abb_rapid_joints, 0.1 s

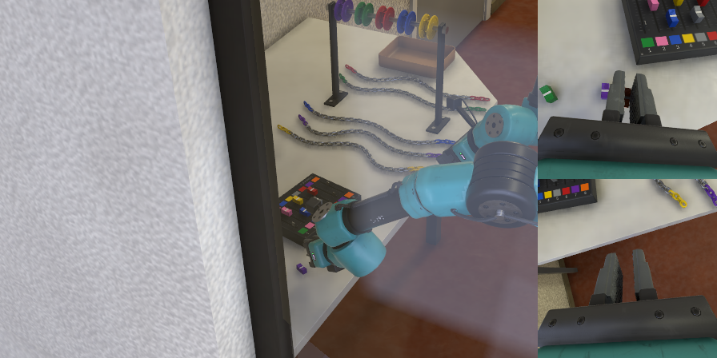R joints -10 41 129 -128 48 -34, 625 -123 161, 66 -24 -71, -34 -94 0, 17. L joints 2 65 65 76 19 62, 855 121 63, 68 -51 -52, -62 -79 -4, 11. Camera 343 1429 1261, 34 -74 -58, -93 -36 -8
T_ROB_R: MoveAbsJ [-10.5,40.8,129.1,-127.9,47.7,-33.5], vmax, fine, tool0;
T_ROB_R: g_MoveTo 16.5;
T_ROB_L: MoveAbsJ [2.1,65.0,65.0,76.2,19.5,62.2], vmax, fine, tool0;
T_ROB_L: g_MoveTo 10.6;

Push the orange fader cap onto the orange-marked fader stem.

T_ROB_L: MoveAbsJ [-0.1,65.3,65.6,90.7,15.0,50.9], vmax, fine, tool0;
T_ROB_L: g_MoveTo 0.0;
